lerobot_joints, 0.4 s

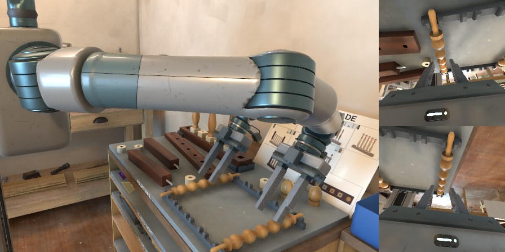R joints 96 50 -118 79 -66 102 25, 514 -440 94, -60 -1 -80, 1 -100 0, 50. L joints 87 -16 -112 46 -46 93 56, 511 -174 69, -60 0 -80, 0 -100 0, 50. Torso joints 751. Base. Camera 32 -869 497, 48 82 -30, 87 -50 3
{"right_j1.pos": 96.5, "right_j2.pos": 49.7, "right_j3.pos": -118.2, "right_j4.pos": 79.2, "right_j5.pos": -65.5, "right_j6.pos": 101.6, "right_j7.pos": 25.0, "right_grip.pos": 39, "left_j1.pos": 86.6, "left_j2.pos": -15.7, "left_j3.pos": -111.6, "left_j4.pos": 45.7, "left_j5.pos": -45.9, "left_j6.pos": 92.7, "left_j7.pos": 56.2, "left_grip.pos": 39, "t1.pos": 751.1, "forward.pos": 0.0, "left.pos": 0.0, "turn_left.pos": 0.0}

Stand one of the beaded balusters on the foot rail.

{"right_j1.pos": 96.5, "right_j2.pos": 49.7, "right_j3.pos": -118.2, "right_j4.pos": 79.2, "right_j5.pos": -65.5, "right_j6.pos": 101.6, "right_j7.pos": 25.0, "right_grip.pos": 39, "left_j1.pos": 83.7, "left_j2.pos": -16.7, "left_j3.pos": -112.8, "left_j4.pos": 43.0, "left_j5.pos": -47.4, "left_j6.pos": 91.8, "left_j7.pos": 54.4, "left_grip.pos": 39, "t1.pos": 751.2, "forward.pos": 0.0, "left.pos": 0.1, "turn_left.pos": 0.0}
